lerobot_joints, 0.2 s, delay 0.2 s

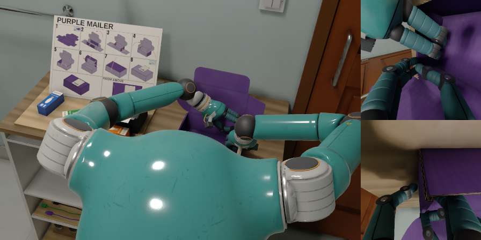R joints 80 49 -89 108 38 -66 5, 522 -115 28, 54 3 -84, 1 100 5, 11, tips 0 -15 144, 12 13 145, -12 12 145. L joints 70 25 -56 63 103 -51 -66, 551 -99 73, 3 -79 -61, 11 61 -78, 0, tips 0 -3 141, 12 -12 148, -12 -9 149. Torso joints 470. Base. Camera -521 -92 995, 75 13 -64, 21 -98 4
{"right_j1.pos": 80.0, "right_j2.pos": 48.5, "right_j3.pos": -88.8, "right_j4.pos": 107.8, "right_j5.pos": 37.5, "right_j6.pos": -65.6, "right_j7.pos": 5.0, "right_grip.pos": 9, "right_thumb_x.pos": 0.0, "right_thumb_y.pos": -15.4, "right_thumb_z.pos": 143.5, "right_index_x.pos": 11.5, "right_index_y.pos": 12.9, "right_index_z.pos": 145.5, "right_middle_x.pos": -11.5, "right_middle_y.pos": 12.0, "right_middle_z.pos": 144.9, "left_j1.pos": 69.9, "left_j2.pos": 24.7, "left_j3.pos": -55.8, "left_j4.pos": 63.2, "left_j5.pos": 102.9, "left_j6.pos": -50.6, "left_j7.pos": -65.8, "left_grip.pos": 0, "left_thumb_x.pos": 0.0, "left_thumb_y.pos": -2.9, "left_thumb_z.pos": 140.7, "left_index_x.pos": 11.5, "left_index_y.pos": -12.2, "left_index_z.pos": 148.4, "left_middle_x.pos": -11.5, "left_middle_y.pos": -9.4, "left_middle_z.pos": 149.3, "t1.pos": 470.4, "forward.pos": 0.0, "left.pos": 0.0, "turn_left.pos": 0.0}

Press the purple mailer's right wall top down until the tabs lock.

{"right_j1.pos": 80.1, "right_j2.pos": 48.5, "right_j3.pos": -88.8, "right_j4.pos": 107.6, "right_j5.pos": 37.7, "right_j6.pos": -65.5, "right_j7.pos": 4.9, "right_grip.pos": 21, "right_thumb_x.pos": 0.0, "right_thumb_y.pos": -22.4, "right_thumb_z.pos": 145.5, "right_index_x.pos": 11.5, "right_index_y.pos": 21.9, "right_index_z.pos": 146.5, "right_middle_x.pos": -11.5, "right_middle_y.pos": 21.3, "right_middle_z.pos": 145.7, "left_j1.pos": 69.7, "left_j2.pos": 24.6, "left_j3.pos": -56.4, "left_j4.pos": 62.4, "left_j5.pos": 102.3, "left_j6.pos": -50.9, "left_j7.pos": -65.8, "left_grip.pos": 0, "left_thumb_x.pos": 0.0, "left_thumb_y.pos": -12.6, "left_thumb_z.pos": 135.2, "left_index_x.pos": 11.5, "left_index_y.pos": 9.5, "left_index_z.pos": 138.5, "left_middle_x.pos": -11.5, "left_middle_y.pos": 14.0, "left_middle_z.pos": 138.4, "t1.pos": 469.6, "forward.pos": 0.0, "left.pos": 0.0, "turn_left.pos": 0.0}
